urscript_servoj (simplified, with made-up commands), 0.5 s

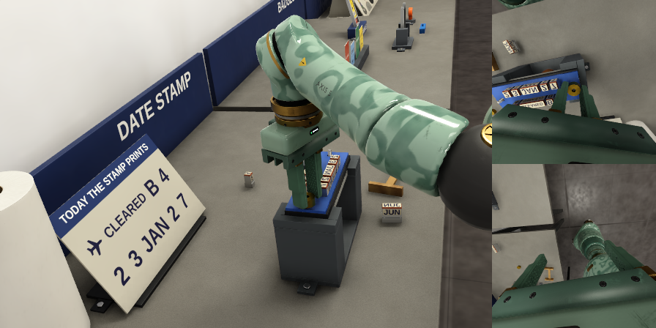R joints 141 39 -105 103 -94 121 -115, 389 -182 362, 0 -1 -100, -71 -71 1, 110. L joints 115 114 -99 121 135 -129 -115, 239 531 148, 0 -1 -100, -21 98 0, 23. Torso joints 394. Base. Camera -256 892 535, 78 -42 -47, -54 -83 -14
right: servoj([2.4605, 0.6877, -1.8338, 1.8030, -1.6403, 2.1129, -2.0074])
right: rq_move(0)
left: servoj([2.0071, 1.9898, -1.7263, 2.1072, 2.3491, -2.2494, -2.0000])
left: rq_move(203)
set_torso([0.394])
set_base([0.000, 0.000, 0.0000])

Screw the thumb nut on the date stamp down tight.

right: servoj([2.4521, 0.6896, -1.8394, 1.8114, -1.6372, 2.0951, -1.9965])
left: servoj([2.2668, 2.0164, -1.9179, 2.1014, 2.3968, -2.4216, -2.9156])
left: rq_move(226)
set_torso([0.399])
set_base([0.000, 0.000, -0.0003])
